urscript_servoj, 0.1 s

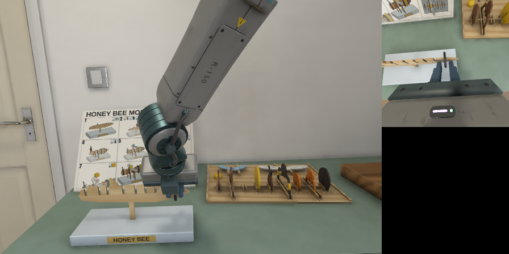R joints -26 34 19 110 98 -33 110, 561 309 105, 61 -1 -79, -1 -100 1, 18. Torso joints 487. Base. Camera 45 264 355, 98 0 -18, -1 -100 -4
servoj([-0.4508, 0.5916, 0.3234, 1.9179, 1.7101, -0.5820, 1.9146])
rq_move(214)
set_torso([0.487])
set_base([0.000, 0.000, 0.0000])

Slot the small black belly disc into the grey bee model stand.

servoj([-0.4510, 0.5915, 0.3237, 1.9178, 1.7117, -0.5838, 1.9133])
rq_move(212)
set_base([0.000, 0.000, 0.0003])
